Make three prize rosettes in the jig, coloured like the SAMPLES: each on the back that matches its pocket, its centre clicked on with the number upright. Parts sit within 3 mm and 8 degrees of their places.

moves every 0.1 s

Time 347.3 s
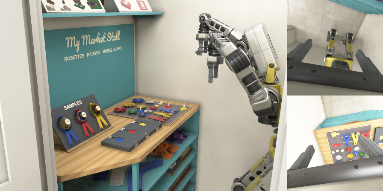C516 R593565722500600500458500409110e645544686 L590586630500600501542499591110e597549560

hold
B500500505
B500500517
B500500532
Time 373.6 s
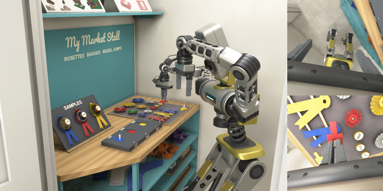C516 R533644734500600501424500565007e605601744 L543586569500600501477499597110e592549520

R477500453499517500500
R478501453500516500500
R478501453500516500500e458504503
R478500454499517500500e454506500
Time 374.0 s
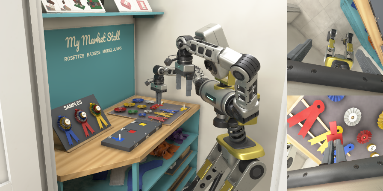C516 R523645713501600501442500581007e588602746 L543586569500600501477499597110e592549520

R477500454499517500500e451507497
R477500453500517501500
R478501453500517501500
R478501454500517500500
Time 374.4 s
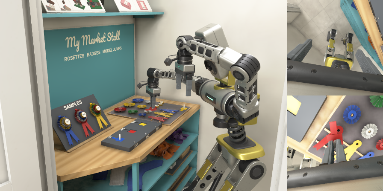C516 R513645692500600500465500593007e565605743 L543586569500600501477499597110e592549520

R477500454500517500500
R478500453500516500500
R478500453500516501500
R478501454500517501500e458501469
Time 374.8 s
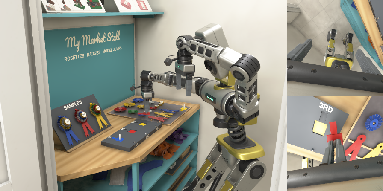C516 R502645671500600501489499599007e542608732 L543586569500600500477499597110e592549520

R477501454499517500500e461499465
R478500454499516500500e464502462
R480501456500516501500e469502462
R482503462500516501500
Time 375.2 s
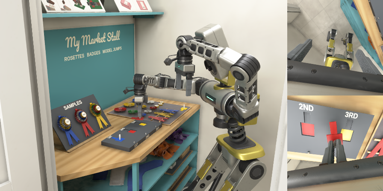C516 R493645652500600501514499599007e526608715 L543586569500600501477499597110e592549520

R486505470499516500500
R491508481499516500500
R495509490500515501500
R498506497500509501500
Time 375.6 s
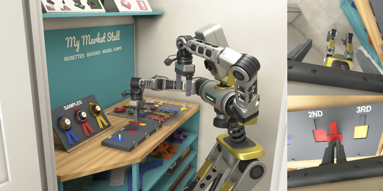C516 R489648644500600500536500593007e521610707 L543586569500600501477499597110e592549520

R500502500500503500500
R500500500
hold
R499500499
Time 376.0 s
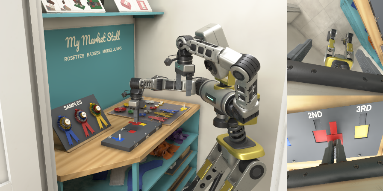C516 R489649644500600500537500593007e521610707 L543586569500600501477499597110e592549520

R496501494499500502500
R492503487499500504500
R488507482499500505500
R487509481498500505500
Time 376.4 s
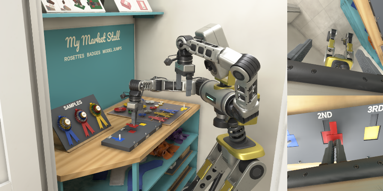C516 R485651638494600499537503593007e519610703 L543586569500600501477499597110e592549520

R490510486498500505500
R494510492498500505500
R498509497
R499506499
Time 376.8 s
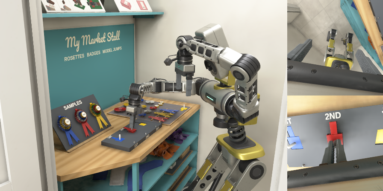C516 R483655635489599497537507593007e518613701 L543586569500600501477499597110e592549520

R500504500
R500503500
R501502501
R503501501
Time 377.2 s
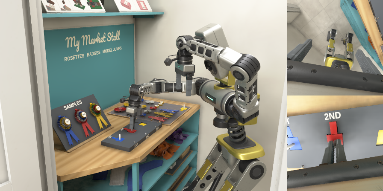C516 R483656635489599496537507593007e518613702 L543586569500600501477499597110e592549520

R502501501501500497500
R500501500502500494500
R500503500502500493500
R500503500502500494500
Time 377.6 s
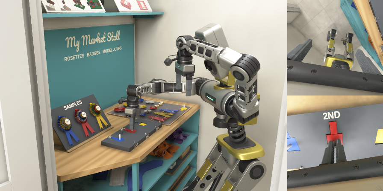C516 R483657635497600499537502593007e518613699 L543586569500600501477499597110e592549520

R499502500501500496500
R499502500
R499501500
hold
hold
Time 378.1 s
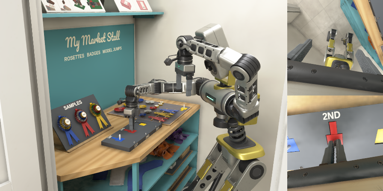C516 R483657635500600499537501593007e517613698 L543586569500600501477499597110e592549520

R499501500500500500510
hold
hold
hold
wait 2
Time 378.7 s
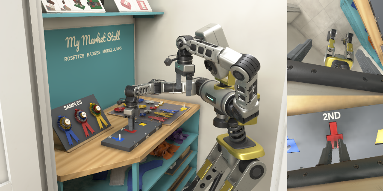C516 R483657635500600499537500593017e517613698 L543586569500600501477499597110e592549520

R500491500500500500507
R502481502
R509473510500498499500
R517472521500496498500e508483522
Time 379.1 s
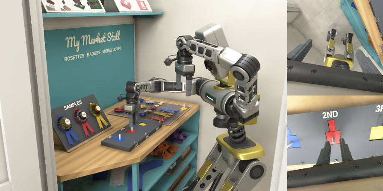C516 R484650637501600500536500593024e517610699 L543586569500600501477499597110e592549520

R525481532499495498500e515482535
R531492540499495497500
R534499543499495497500
R535501544499495497500
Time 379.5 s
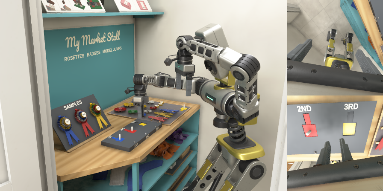C516 R497645653503600498529501596024e527606717 L543586569500600501477499597110e592549520

R535502544500494496500
R535502544500494496500
R535502543500495497500
R535501543500495497500
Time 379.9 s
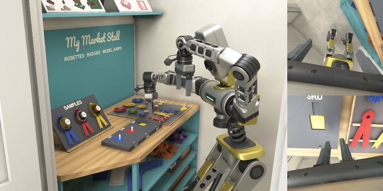C516 R513646672508600498521500598024e545607734 L543586569500600501477499597110e592549520

R534501544500494496500
R534501544499494496500
R534501544500495497500
R534501544500495497500
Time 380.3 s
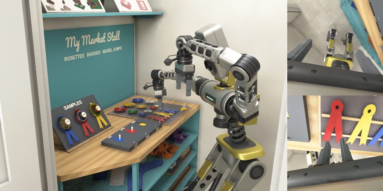C516 R528646692513599498513500599024e570604744 L543586569500600501477499597110e592549520

R534501543500495496500
R535502543500495496500
R535502544500495497500e561488495
R534501544500494497500e559477489
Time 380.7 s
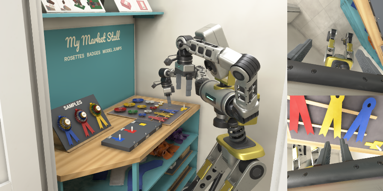C516 R544647711518598498505501600024e598600745 L543586569500600501477499597110e592549520

R534500544501494497500e552475484
R534500544501495497500
R533501543501495497500
R532502542501494497500
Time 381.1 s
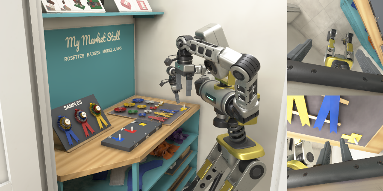C516 R559647730522598500497500600024e619592737 L543586569500600501477499597110e592549520

R529503536500494497500
R524505529500494497500
R515508520501494497500e509502495
R508509511501495497500e503502499
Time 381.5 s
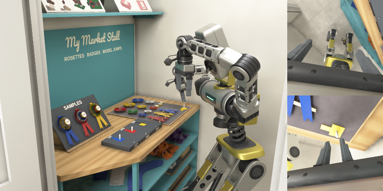C516 R570649743526597503488500599024e627592732 L543586569500600501477499597110e592549520

R503506505e498502501
hold
hold
hold
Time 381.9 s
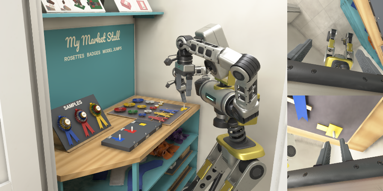C516 R571651744527596504486500599024e627592733 L543586569500600501477499597110e592549520

R500505499
R500511499
R500515500
R500516500
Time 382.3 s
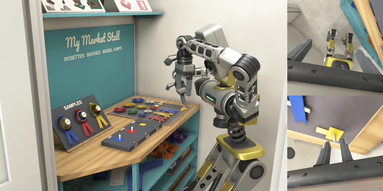C516 R571656744527596504486500599024e627593733 L543586569500600501477499597110e592549520

R500513500
R500509500
R500505500
hold
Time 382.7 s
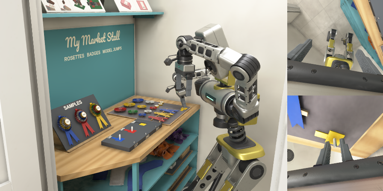C516 R571660744527596504486500599024e626593733 L543586569500600501477499597110e592549520

hold
R500500500500500500476
hold
hold
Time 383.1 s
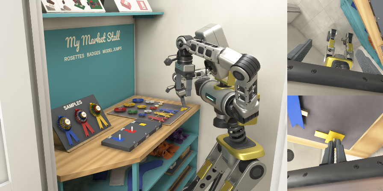C516 R571660744527596504486500599007e626593733 L543586569500600501477499597110e592549520

hold
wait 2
R500491500
R499480499e503497498
R495471493500505500500e497498501
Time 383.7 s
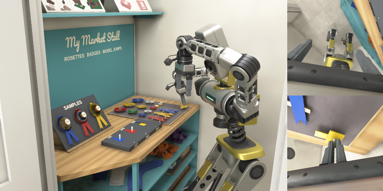C516 R570654744527596503487500599007e627593733 L543586569500600501477499597110e592549520

R489467485500511500500e491486502
R478475473500516500500e480480507
R470486462500518499500
R466494458500519500500
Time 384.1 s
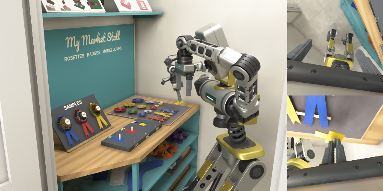C516 R560644731528596498511499599007e618587736 L543586569500600501477499597110e592549520

R465499457499519500500
R465501456499519500500
R465501457500519500500
R465500457500520501500
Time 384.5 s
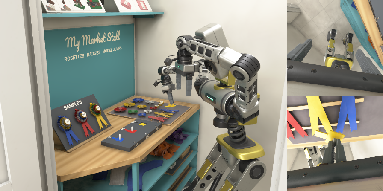C516 R544644712526596490539499592007e600588743 L543586569500600501477499597110e592549520

R465500457500520501500e453518508
R464501457500520500500
R464501457499519500500
R465500458499519501500
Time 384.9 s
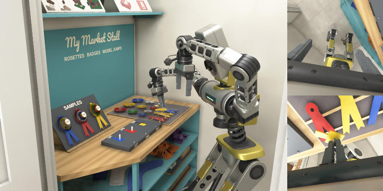C516 R528644692521596482564500577007e577598745 L543586569500600501477499597110e592549520

R465500458500520501500
R464500458500520500500
R464501458500519500500e449524479
R465501458500519500500e454518475
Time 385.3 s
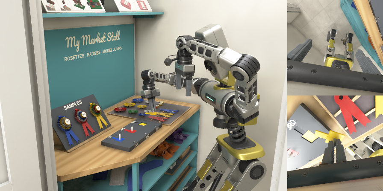C516 R512644674515596477584499555007e554611738 L543586569500600500477499597110e592549520

R466500459500520501500
R471503465500520501500
R476505472500519501500
R484508482500519500500
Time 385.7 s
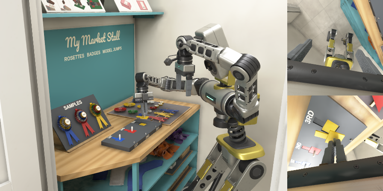C516 R500646660508596474596500528007e539616728 L543586569500600501477499597110e592549520

R491509491499518500500
R496507497499511500500
hold
R500500500
hold
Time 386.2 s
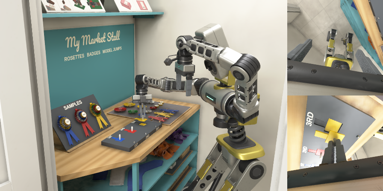C516 R498648658504596473599500514007e538618727 L543586569500600501477499597110e592549520

hold
hold
R500505505500500503500
R500510511499500506500
R500512510498500507500
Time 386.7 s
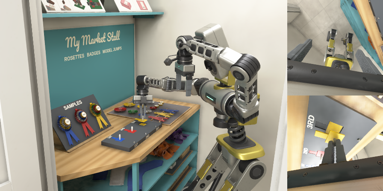C516 R498650660500596472599504514007e542617730 L543586569500600501477499597110e592549520

R499512505497500507500
R499509502
R500506501
R500505500
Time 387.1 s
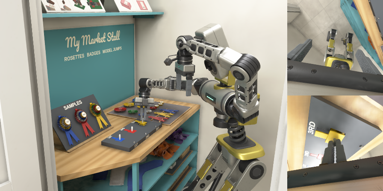C516 R498654662494595469598511514007e546617733 L543586569500600501477499597110e592549520

R500504500
R501502500
R502501501
R502501501501500498500
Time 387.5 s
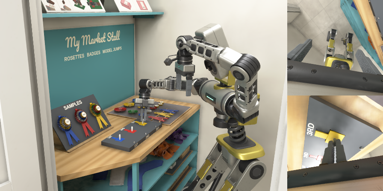C516 R498655662494595470598511514007e547617734 L543586569500600501477499597110e592549520

R500501500502500495500
R500503500503500493500
R500503500502500493500
R499502500501500495500
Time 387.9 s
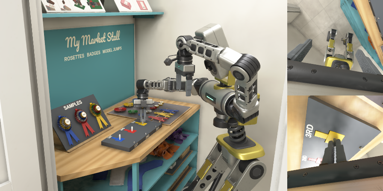C516 R498656662502596472599502514007e543618731 L543586569500600501477499597110e592549520

R499501500
hold
hold
R500501500500500501510
hold
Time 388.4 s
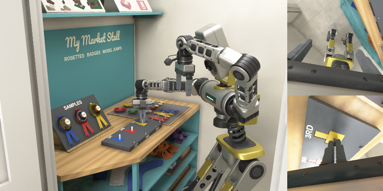C516 R498657662503596473599500514017e542619730 L543586569500600501477499597110e592549520

R500500500500500500500
hold
hold
hold
R500492500500500500540
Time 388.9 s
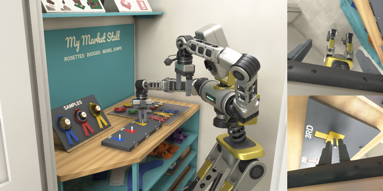C516 R498657662504596473599500514017e542619730 L543586569500600501477499597110e592549520

R501484501500500500540
R505477508501496500527
R511475518503491500500
R519483530504489501500
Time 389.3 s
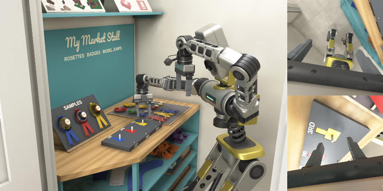C516 R500647666505597475598500521058e543616731 L543586569500600501477499597110e592549520

R525493539504487501500
R527499542504486501500
R527502543504486501500
R527504543504486501500
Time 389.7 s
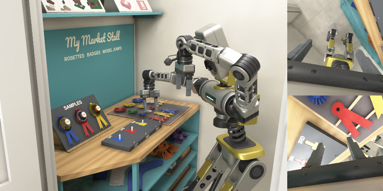C516 R512646684507598482592501540058e560607741 L543586569500600501477499597110e592549520

R527504543503486501500
R527503542503486502500
R526503542504486502500e549475504
R526503543504485502500e548481500
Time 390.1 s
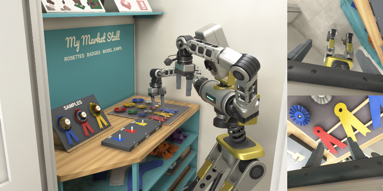C516 R524648703508599489581500559058e582595745 L543586569500600501477499597110e592549520

R526503543503485503500
R525504541503486503500
R524504539504486503500
R520505533504486503500
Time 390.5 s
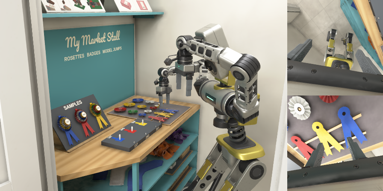C516 R536649721505600495566500575058e602588742 L543586569500600501477499597110e592549520

R515507526503486503500
R509509517503485503500
R504509509502487503500
R501506504501492502500
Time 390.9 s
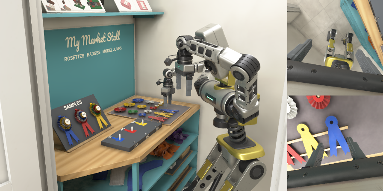C516 R540653729500600500549500587058e611587739 L543586569500600501477499597110e592549520

R500502501
hold
hold
R500509500e499505502
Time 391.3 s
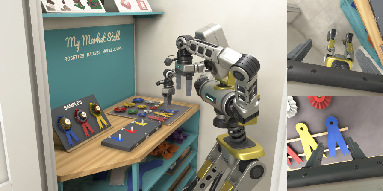C516 R540654729500600500547500588058e611587739 L543586569500600501477499597110e592549520

R500518500500501500500
R499519500
R500516500
R500510500
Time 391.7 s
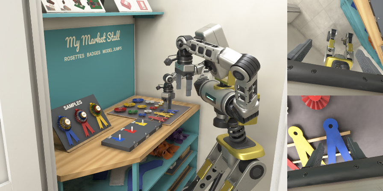C516 R540662729500600500548500588058e609588740 L543586569500600501477499597110e592549520

hold
hold
hold
R500499500500500500487
hold
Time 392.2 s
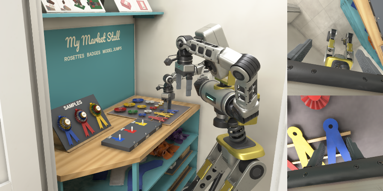C516 R540662729500600500548500588046e609588740 L543586569500600501477499597110e592549520

R500500500
hold
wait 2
R500491500
R499481499
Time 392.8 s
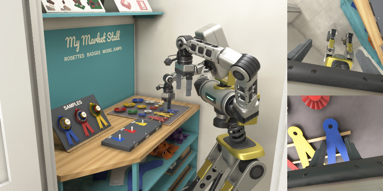C516 R540660729500600500548500588046e609588740 L543586569500600501477499597110e592549520

R497473492
R493469484
R486475471e479506507
R480485459
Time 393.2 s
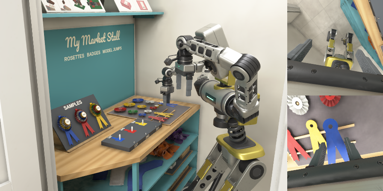C516 R537648722500600500548500588046e606588741 L543586569500600501477499597110e592549520

R477494454
R477499453
R477501452
R477501452
